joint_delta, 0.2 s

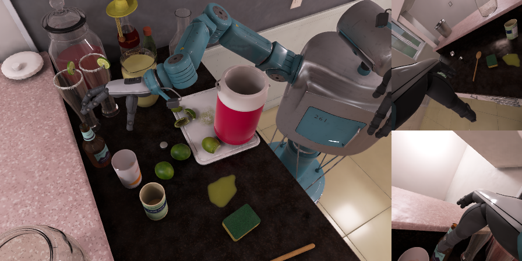R joints -10 124 30 83 54 -66 96, 619 -598 266, 53 -32 -79, 28 -81 52, 96, tips 15 -12 123, 21 106 124, 4 106 125. L joints 154 5 -71 75 -82 113 -106, 409 -10 355, 0 0 -100, -100 0 0, 96, tips 15 12 123, 21 -106 124, 4 -106 125. Torso joints 189. Camera 924 -229 808, -54 -22 -81, -40 91 2

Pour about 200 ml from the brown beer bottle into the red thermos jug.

R457504529444535524553500t500500500i500500500
